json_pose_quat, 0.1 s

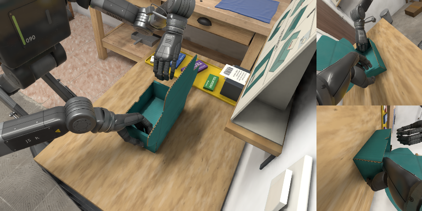R 606 -101 26, 68 -4 -73, -1 100 -7, 4, tips 11 40 121, 20 59 124, 4 60 123, -12 59 122, -28 60 109. L 541 131 114, 9 0 -100, -11 99 -1, 30, tips 15 -24 124, 21 -69 126, 4 -69 125, -12 -69 121, -27 -72 109. Base. Camera 786 -375 611, -28 57 -77, 86 51 7
{"right": {"position": [0.606, -0.101, 0.026], "rotation": [0.363, -0.018, 0.931, -0.031], "gripper": 0.004, "thumb": [0.011, 0.040, 0.121], "index": [0.020, 0.059, 0.124], "middle": [0.004, 0.060, 0.123], "ring": [-0.012, 0.059, 0.122], "little": [-0.028, 0.060, 0.109]}, "left": {"position": [0.541, 0.131, 0.114], "rotation": [0.045, -0.056, 0.997, -0.003], "gripper": 0.030, "thumb": [0.015, -0.024, 0.124], "index": [0.021, -0.069, 0.126], "middle": [0.004, -0.069, 0.125], "ring": [-0.012, -0.069, 0.121], "little": [-0.027, -0.072, 0.109]}, "base": [0.000, 0.000, 0.000]}

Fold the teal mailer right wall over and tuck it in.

{"right": {"position": [0.603, -0.104, 0.018], "rotation": [0.358, -0.019, 0.933, -0.034], "gripper": 0.001, "thumb": [0.018, 0.064, 0.110], "index": [0.020, 0.044, 0.119], "middle": [0.005, 0.053, 0.122], "ring": [-0.012, 0.055, 0.120]}, "left": {"position": [0.538, 0.129, 0.115], "rotation": [0.046, -0.057, 0.997, -0.003], "middle": [0.005, -0.069, 0.124], "little": [-0.027, -0.071, 0.109]}, "base": [-0.001, -0.001, 0.000]}
